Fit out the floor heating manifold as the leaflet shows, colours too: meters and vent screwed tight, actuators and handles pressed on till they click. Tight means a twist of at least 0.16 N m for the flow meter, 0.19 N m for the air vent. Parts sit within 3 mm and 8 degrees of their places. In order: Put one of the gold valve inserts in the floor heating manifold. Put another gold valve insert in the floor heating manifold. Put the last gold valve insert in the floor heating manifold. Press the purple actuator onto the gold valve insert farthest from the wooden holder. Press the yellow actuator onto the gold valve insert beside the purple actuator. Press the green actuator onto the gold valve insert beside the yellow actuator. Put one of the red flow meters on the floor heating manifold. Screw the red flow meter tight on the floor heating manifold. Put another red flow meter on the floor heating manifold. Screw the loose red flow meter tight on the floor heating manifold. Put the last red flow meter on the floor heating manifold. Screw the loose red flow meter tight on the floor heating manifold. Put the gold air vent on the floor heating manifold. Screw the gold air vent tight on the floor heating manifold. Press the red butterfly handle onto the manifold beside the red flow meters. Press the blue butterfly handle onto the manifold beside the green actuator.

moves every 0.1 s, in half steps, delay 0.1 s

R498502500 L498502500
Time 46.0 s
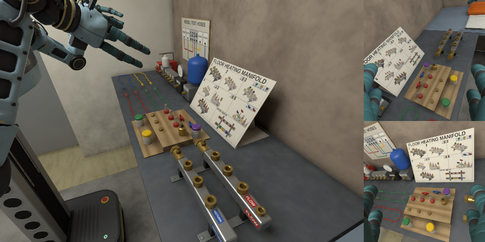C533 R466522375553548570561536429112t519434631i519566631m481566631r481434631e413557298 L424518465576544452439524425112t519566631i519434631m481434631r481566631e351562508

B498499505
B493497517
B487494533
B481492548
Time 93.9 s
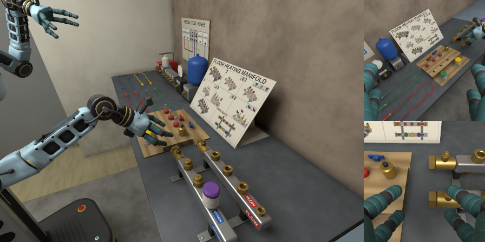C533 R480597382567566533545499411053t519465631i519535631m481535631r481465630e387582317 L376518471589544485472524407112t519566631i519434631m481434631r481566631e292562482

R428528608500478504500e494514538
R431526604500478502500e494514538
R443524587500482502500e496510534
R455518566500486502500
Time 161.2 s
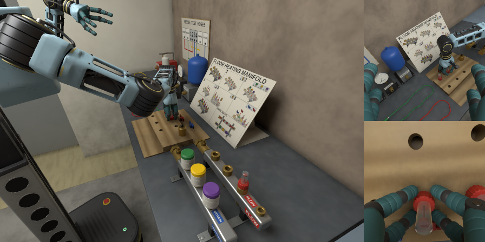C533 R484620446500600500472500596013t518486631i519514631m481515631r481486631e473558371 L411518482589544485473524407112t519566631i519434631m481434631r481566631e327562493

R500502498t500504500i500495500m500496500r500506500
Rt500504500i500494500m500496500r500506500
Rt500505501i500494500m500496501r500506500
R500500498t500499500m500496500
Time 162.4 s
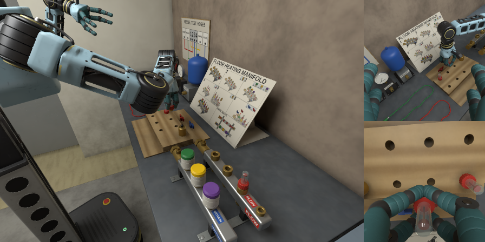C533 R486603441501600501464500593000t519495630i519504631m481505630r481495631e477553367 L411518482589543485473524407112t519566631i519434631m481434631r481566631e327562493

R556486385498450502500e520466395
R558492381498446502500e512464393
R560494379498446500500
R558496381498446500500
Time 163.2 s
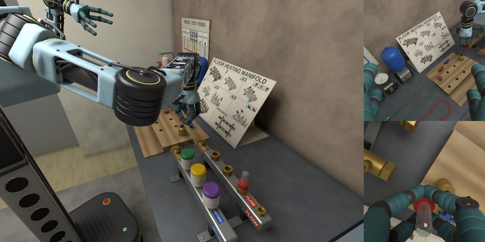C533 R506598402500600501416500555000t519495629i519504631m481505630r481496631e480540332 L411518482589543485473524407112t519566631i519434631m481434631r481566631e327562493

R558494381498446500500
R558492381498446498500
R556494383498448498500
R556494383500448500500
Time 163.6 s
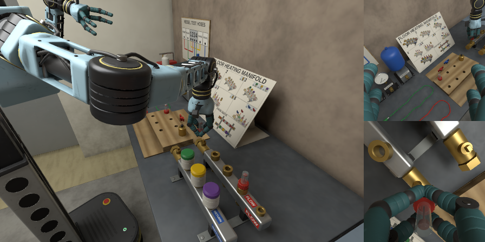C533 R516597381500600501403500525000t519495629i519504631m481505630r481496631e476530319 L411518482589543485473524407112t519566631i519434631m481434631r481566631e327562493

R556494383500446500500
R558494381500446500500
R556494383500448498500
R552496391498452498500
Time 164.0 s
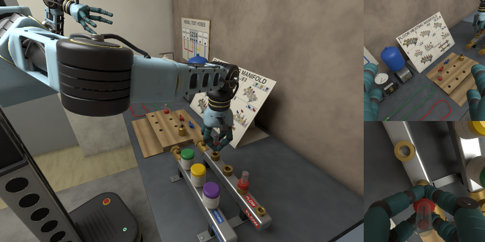C533 R526596360500600501400500493000t519495629i519504631m481505630r481496631e472522311 L411518482589543485473524407112t519566631i519434631m481434631r481566631e327562493

R536510422498464498500
R522522455498478498500
R507524480
hold
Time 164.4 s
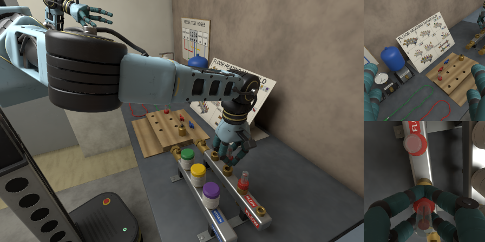C533 R533598348500600501404500473000t519495629i519504631m481505630r481496631e470520310 L411518482589544485473524407112t519566631i519434631m481434631r481566631e327562493

hold
hold
R498500500500500500500
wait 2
R498508502
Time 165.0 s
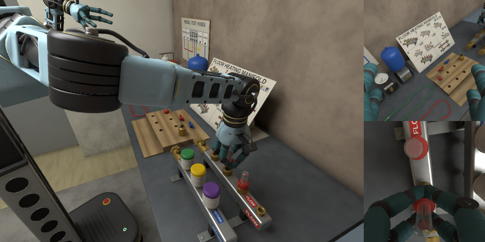C533 R533599347500600500404501472000t519495629i519504631m481505630r481496631e470520310 L411518482589544485473524407112t519566631i519434631m481434631r481566631e327562493

R498516502
R498522502500500502500
R498522500
R498516500
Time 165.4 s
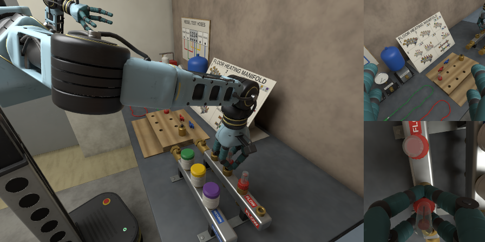C533 R533601347500600500404500473000t519495629i519504631m481505630r481496631e471522310 L411518482589544485473524407112t519566631i519434631m481434631r481566631e327562493

Rr500535472
R498504500
hold
hold
R498504500500544500500
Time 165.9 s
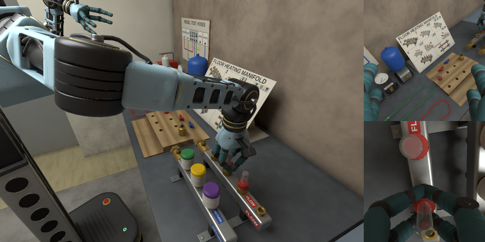C533 R533603347500600500404500473000t519495629i519504631m481505630r481496631e471522311 L411518482589544485473524407112t519566631i519434631m481434631r481566631e327562493

R498504500500590500500
R498504500500622500500
R498504500500634500500
R498504500498636500500
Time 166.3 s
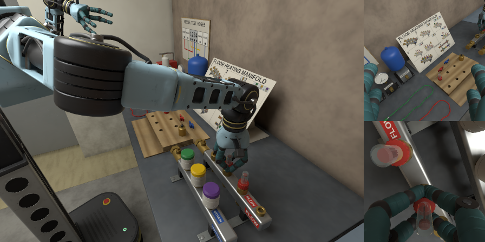C533 R533603347500600501401500513000t519495629i519504631m481505630r481496631e471522310 L411518482589544485473524407112t519566631i519434631m481434631r481566631e327562493

R498504500498636502500
R498504500500636502500
R498504500500636500500
R498504500500638500500
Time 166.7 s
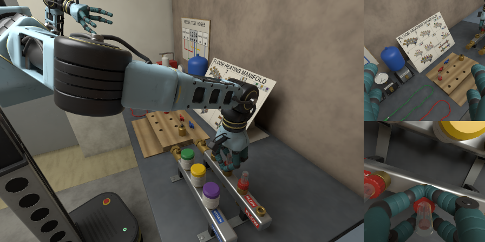C533 R533603347500600500441500581000t519495629i519504631m481505630r481496631e471522310 L411518482589544485473524407112t519566631i519434631m481434631r481566631e327562493

R498504500500638502500
R498504500500636502500
R498504500500636502500
R498504500500636502500
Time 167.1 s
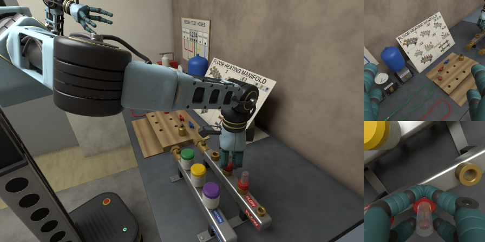C533 R533603347500600501519499598000t519495629i519504631m481505630r481496631e471522310 L411518482589544485473524407112t519566631i519434631m481434631r481566631e327562493

R498504500500636502500
R498504500500636500500
R498504500500636500500
R498504500500638500500
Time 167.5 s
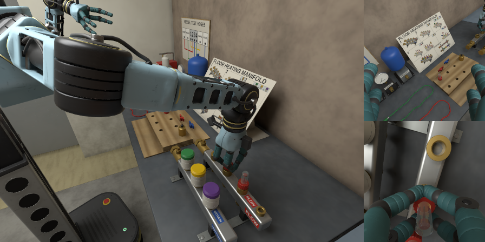C533 R533603347500600500584500554000t519495629i519504631m481505630r481496631e471522310 L411518482589544485473524407112t519566631i519434631m481434631r481566631e327562493

R498504500500638502500
R498504500500636502500
R498504500500636500500
R498504500500636500500
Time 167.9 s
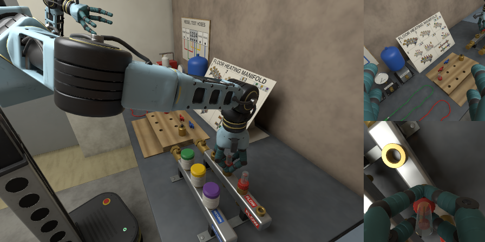C533 R533603347500600500597500475000t519495629i519504631m481505630r481496631e471522311 L411518482589544485473524407112t519566631i519434631m481434631r481566631e327562493

R498504500500636500500
R498504500500638500500
R498504500500638500500
R498504500500636500500
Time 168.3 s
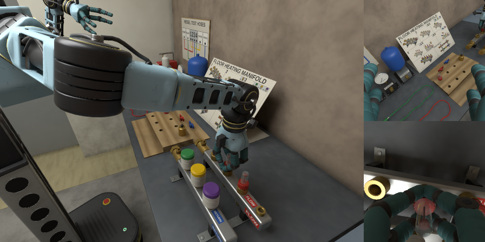C533 R533603347500600500548500412000t519495629i519504631m481505630r481496631e471522310 L411518482589544485473524407112t519566631i519434631m481434631r481566631e327562493

R498504500500636500500
R498504500500636502500
R500504500500630502500
R498504500498592500500
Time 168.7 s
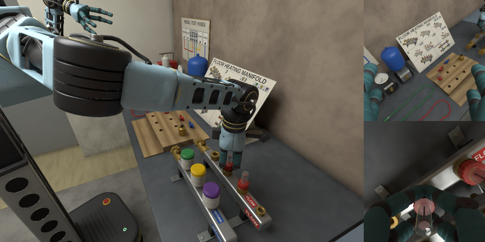C533 R533603347500600501469501405000t519495629i519504631m481505630r481496631e471522310 L411518482589544485473524407112t519566631i519434631m481434631r481566631e327562493

R498504500498548500500
hold
hold
hold
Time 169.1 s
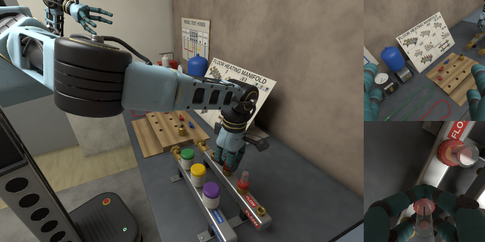C533 R533603347500600500434500425000t519495629i519504631m481505630r481496631e471522310 L411518482589544485473524407112t519566631i519434631m481434631r481566631e327562493

R498504500500498500500t499521487m500468476r500534473
R498504500500494500500t499514491i500475482m500476484r500525482
R498504500500490500500t499500498i500495495m500495496r500505495
R498504500500482500500t500490502i500510500m500509501r500490500
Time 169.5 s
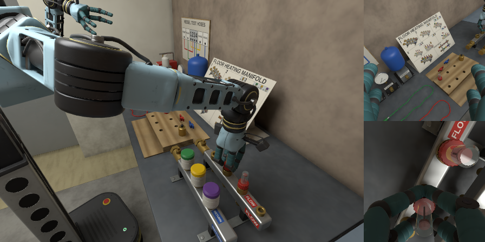C533 R533603347500600500436500424000t519494629i519505630m481505630r481495631e471523311 L411518482589544485473524407112t519566631i519434631m481434631r481566631e327562493

R500504500500448500500t500489502i500512501m500511501r500489500
R500502500500408500500t500490502i500513502m500512502r500488501
R498500500502378500500i500511501m500509501r500491501
R498500498502366498500t500499500i500504500m500503500r500497500
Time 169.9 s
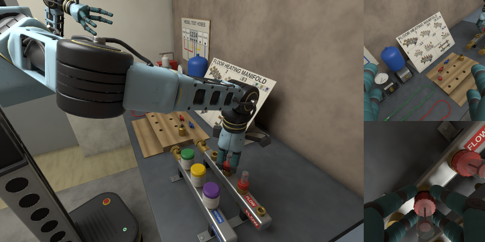C533 R533603347499600500467500406016t519483631i519516631m481516631r481484631e471523311 L411518482589544485473524407112t519566631i519434631m481434631r481566631e327562493

R498500498502364498500i500499500m500499500
R498500500502364498500m500498500r500501500
R498500500500364500500
R500500500500364500500
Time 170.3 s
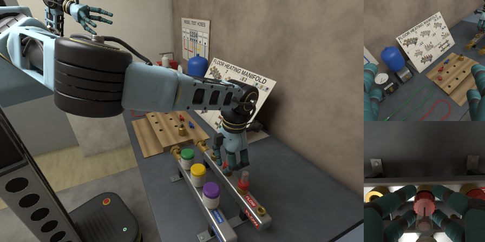C533 R533603347500600501547501412018t519483631i519517631m481517631r481483631e471522310 L411518482589544485473524407112t519566631i519434631m481434631r481566631e327562493

R500500500500362500500
R498502498502362500500
R498502498502362500500
R498500498502364500500
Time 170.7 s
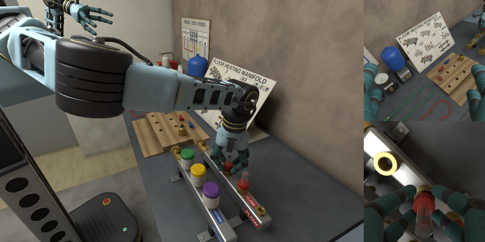C533 R533603347500600500597500475017t519483631i519516631m481516631r481483631e471523311 L411518482589544485473524407112t519566631i519434631m481434631r481566631e327562493

R498500500500364498500
R498500500500364498500
R498500500500362500500
R500500500500362500500
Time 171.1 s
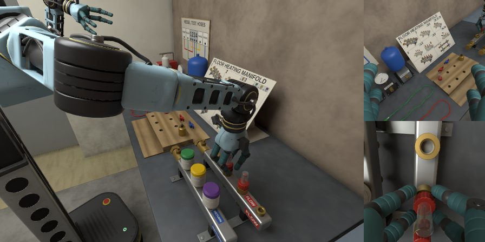C533 R533603347500600500584500554017t519483631i519516631m481516631r481483631e471522310 L411518482589544485473524407112t519566631i519434631m481434631r481566631e327562493

R500500500502364500500
R498502500502364500500
R498502500500364500500
R498500500500362498500
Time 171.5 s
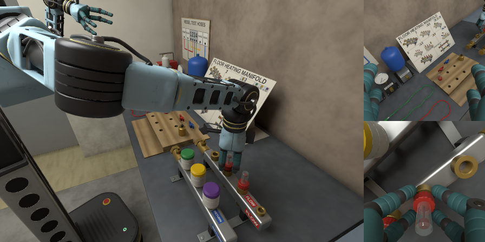C533 R533603347500600501517499599017t519483631i519516631m481516631r481483631e471523310 L411518482589544485473524407112t519566631i519434631m481434631r481566631e327562493

R498500498500362498500
R498500498500362500500
R498500498500364500500
R498500500500364500500
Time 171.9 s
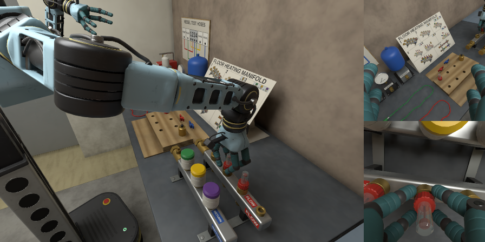C533 R533603347500600500439500579017t519483631i519516631m481516631r481483631e471522310 L411518482589544485473524407112t519566631i519434631m481434631r481566631e327562493

R498500500502364500500
R498500500502362500500
R498502500502362498500
R500502500502370498500
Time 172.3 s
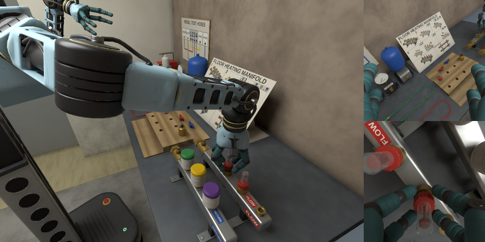C533 R533603347499600501400499508017t519483631i519516631m481516631r481483631e471523310 L411518482589544485473524407112t519566631i519434631m481434631r481566631e327562493

R500500500500410498500
R498500500500454500500
hold
hold
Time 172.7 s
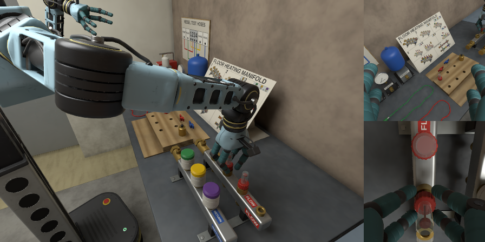C533 R533603347500600501409500460017t519483631i519516631m481516631r481483631e471523310 L411518482589544485473524407112t519566631i519434631m481434631r481566631e327562493

hold
hold
R498502498500504498500t500505500i500495500m500495500r500505500
R498502498500506498500
R498502498500508500500t500505500i500495500m500495500r500505500
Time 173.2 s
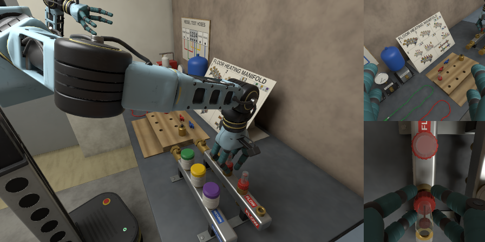C533 R533603347500600501408500460013t519485631i519515631m481514631r481485631e471523310 L411518482589544485473524407112t519566631i519434631m481434631r481566631e327562493

R498500500500510500500t500505500i500495500m500495500r500505500
R500500500500510500500t500505500i500495500m500495500r500505500
R500500500500510500500t500505500i500495500m500495500r500505500
R498502500500510500500t499500500i500500499m500499500r500505500
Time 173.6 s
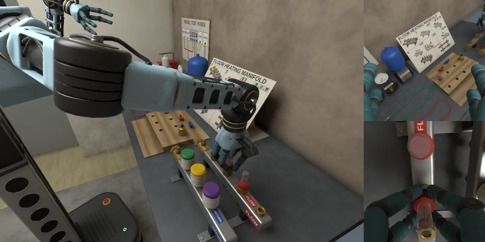C533 R533603347500600501406500465003t519491631i519510632m481510631r481490631e471522310 L411518482589544485473524407112t519566631i519434631m481434631r481566631e327562493

R498502500500516500500t500508496i500486493m500486493r500513494
R498502500500552500500t500517490i500473484m500473484r500526484
R498502500500592500500t500524485i500464474m500465474r500534474
R498500500500622500500
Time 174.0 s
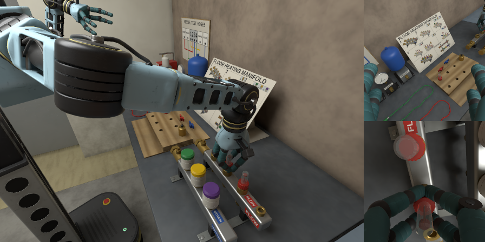C533 R533603347500600501401500484000t519495629i519506630m481505630r481494630e471523310 L412518482589544485473524407112t519566631i519434631m481434631r481566631e327562493

R500500500498632500500m500468476
R500498500498634502500
R500498500500636502500
R500498500500636500500
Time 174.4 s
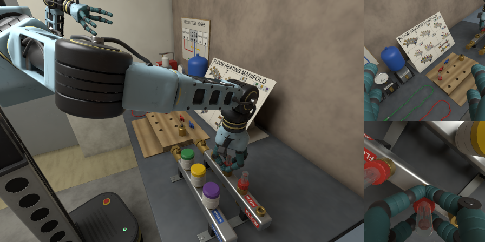C533 R533603347500600500419500559000t519495629i519505630m481505629r481495630e471523310 L411518482589544485473524407112t519566631i519434631m481434631r481566631e327562493

R498498500500636500500
R498498500498636500500
R498498500500636500500
R498498498500636500500
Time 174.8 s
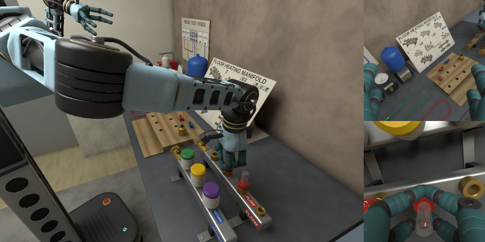C533 R533603347500600500488500599000t519495629i519505630m481505629r481495630e471523310 L412518482589544485473524407112t519566631i519434631m481434631r481566631e327562493

R498498498500636500500i500468476
R498500500500636502500
R498500500500636502500
R498500500500636500500
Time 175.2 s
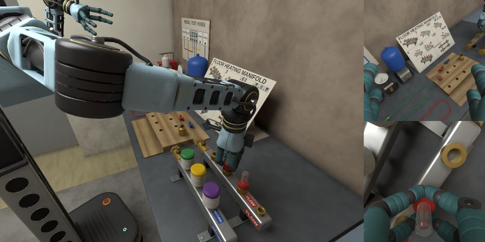C533 R533603347500600501564500576000t519495629i519505630m481505629r481495630e471523310 L412518482589544485473524407112t519566631i519434631m481434631r481566631e327562493

R498498500498636500500
R498498500498636500500
R498500500500636500500
R498498500500636500500
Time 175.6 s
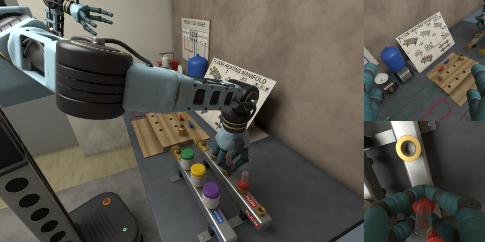C533 R533603347500600500600500505000t519495629i519505630m481505629r481495630e471523311 L412518482589544485473524407112t519566631i519434631m481434631r481566631e327562493

R498498500500636500500
R498498500500636500500
R498498500500636500500
R498498500500636500500
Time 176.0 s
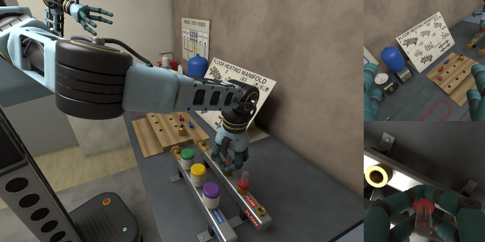C533 R533603347500600500572501430000t519495629i519505630m481505629r481495630e471523310 L412518482589544485473524407112t519566631i519434631m481434631r481566631e327562493

R498498500500636500500
R498500500498636500500
R498500502498636500500
R498500500498636500500
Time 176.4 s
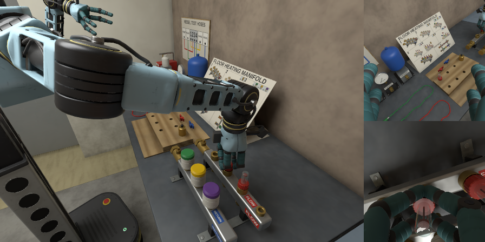C533 R533603347500600501498501400000t519495629i519505630m481505629r481495630e471523310 L411518482589544485473524407112t519566631i519434631m481434631r481566631e327562493

R498498500500628500500
R500498500500590500500
hold
R500498500500516500500
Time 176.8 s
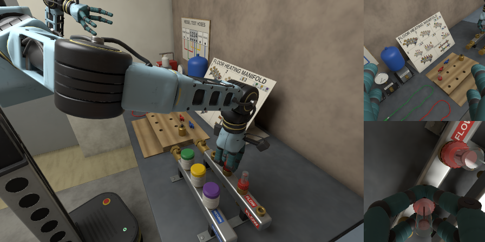C533 R533603347500600501436500423000t519495629i519505630m481505629r481495630e471523310 L411518482589544485473524407112t519566631i519434631m481434631r481566631e327562493

hold
hold
hold
R500498500500496500500t499518489i500471479m500471479r500529479
R500498500500492500500t499507496i500485491m500486491r500515491
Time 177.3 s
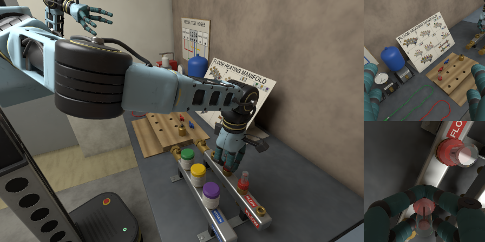C533 R533603347500600501433500426000t519495629i519505630m481505629r481495630e471523310 L411518482589544485473524407112t519566631i519434631m481434631r481566631e327562493

R500498500500490500500t499493501i500504499m500504499r500496499
R498498500500482500500t499488502i500511501m500511501r500489501
R498498500500446498500i500511502m500512502r500488502
R498500498500406498500t500492502i500510502m500511502r500489502
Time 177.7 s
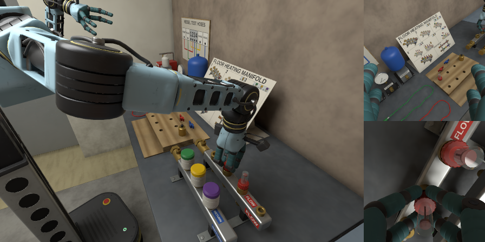C533 R533603348500600501439500420008t519487630i519511630m481511630r481489630e471523311 L411518482589544485473524407112t519566631i519434631m481434631r481566631e327562493

R498502498500376500500t500497501i500505501m500506501r500496501
R498502500500366500500i500501500m500501500
R498502500502364500500t500501500m500499500r500501500
R498502500502364500500
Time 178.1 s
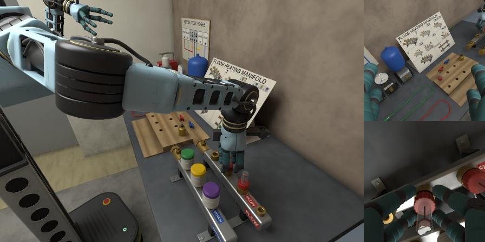C533 R533603347500600500507500400019t519483631i519518631m481518631r481482631e471523310 L411518482589544485473524407112t519566631i519434631m481434631r481566631e327562493

R498502498502362500500i500499500
R498502498500362500500
R498500500500362498500
R500500500502364498500
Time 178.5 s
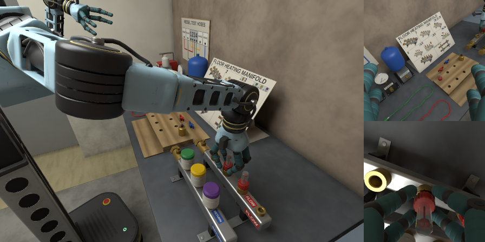C533 R533603347500600500578500438017t519484631i519517631m481517631r481483631e471523310 L411518482589544485473524407112t519566631i519434631m481434631r481566631e327562493

R500500500502364500500
R498500500502362500500
R498502500500362500500
R498502498500362498500
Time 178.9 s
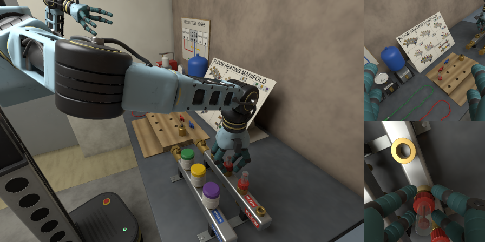C533 R533603347500600501599500516017t519484631i519517631m481517631r481483631e471523310 L411518482589544485473524407112t519566631i519434631m481434631r481566631e327562493

R498502500500364500500
R498500500500364500500
R498500500500364500500
R498500498502362500500
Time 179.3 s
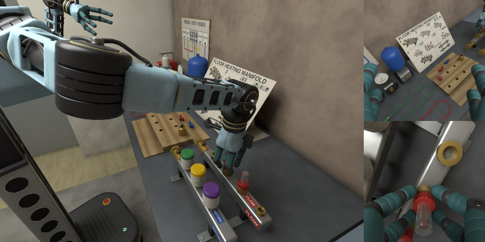C533 R533603348500600500555500583017t519484631i519517631m481517631r481483631e471523310 L411518482589544485473524407112t519566631i519434631m481434631r481566631e327562493

R498502498502362500500
R498502498500362500500
R498502500500364498500
R500500500500364498500
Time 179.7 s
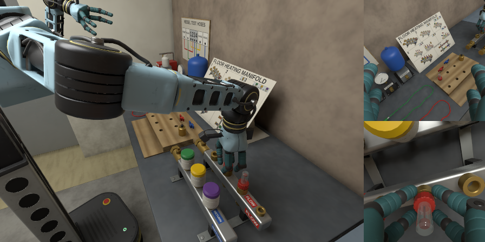C533 R533603347500600501476499597017t519484631i519517631m481517631r481483631e471523310 L411518482589544485473524407112t519566631i519434631m481434631r481566631e327562493

R500500500502362498500
R498500500500362500500
R498502500500362500500
R498502500500364500500
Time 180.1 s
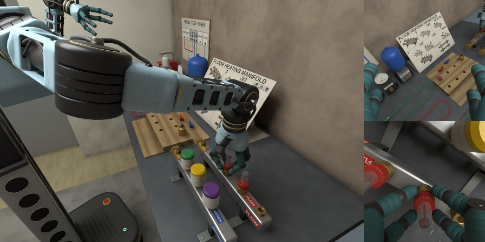C533 R533603347500600500412500547017t519484631i519517631m481517631r481483631e471523310 L411518482589544485473524407112t519566631i519434631m481434631r481566631e327562493

R498500500502364498500
R498500498502370498500
R498500498500408498500
R498500500500452500500
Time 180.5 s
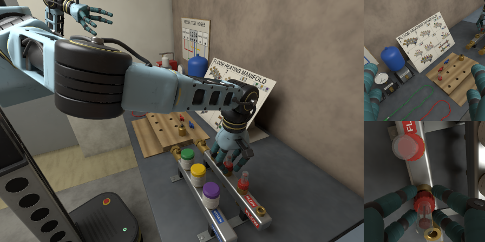C533 R533603347500600501405500470017t519484631i519517631m481517631r481483631e471523310 L411518482589544485473524407112t519566631i519434631m481434631r481566631e327562493

hold
R500502500
hold
hold
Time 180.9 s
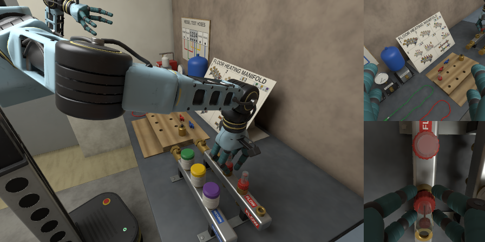C533 R533603348500600501409500458017t519484631i519517631m481517631r481483631e471523310 L411518482589544485473524407112t519566631i519434631m481434631r481566631e327562493

R498500498500504500500t500505500i500495500m500495500r500506500
R498500500500508500500
R498500500500510500500t500505500i500495500m500495500r500506500
R498502500500510500500t500505500i500495500m500495500r500506500
